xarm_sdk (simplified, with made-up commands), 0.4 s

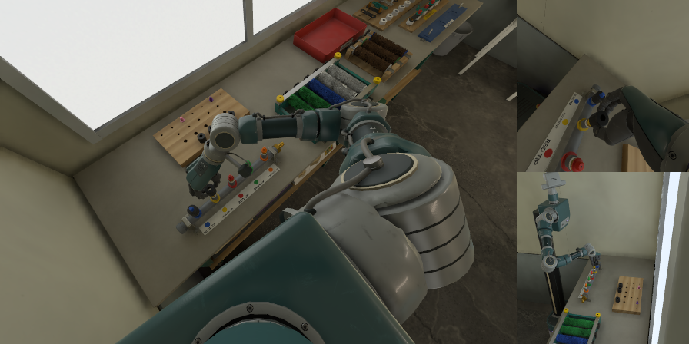R 361 -30 151, 1 0 -100, -8 100 0, 24, tips 15 26 124, 23 67 125, 6 65 125, -10 43 56, -22 42 50. Base. Head -34 66. Camera 102 -38 753, 33 -23 -91, -57 -82 0
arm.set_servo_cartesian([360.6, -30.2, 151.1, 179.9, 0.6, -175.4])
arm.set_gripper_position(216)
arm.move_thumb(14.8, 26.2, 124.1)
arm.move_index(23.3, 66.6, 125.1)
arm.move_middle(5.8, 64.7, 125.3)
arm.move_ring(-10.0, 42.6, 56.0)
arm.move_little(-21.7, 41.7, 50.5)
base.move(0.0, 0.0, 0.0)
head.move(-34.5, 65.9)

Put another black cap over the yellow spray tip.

arm.set_servo_cartesian([361.2, -29.7, 131.2, 179.8, 0.6, -175.4])
arm.set_gripper_position(86)
arm.move_thumb(16.1, 39.6, 121.2)
arm.move_index(22.4, 61.1, 124.2)
arm.move_middle(6.4, 58.1, 123.3)
arm.move_ring(-10.2, 42.8, 55.9)
arm.move_little(-21.3, 41.8, 50.3)
base.move(0.0, -0.1, 0.0)
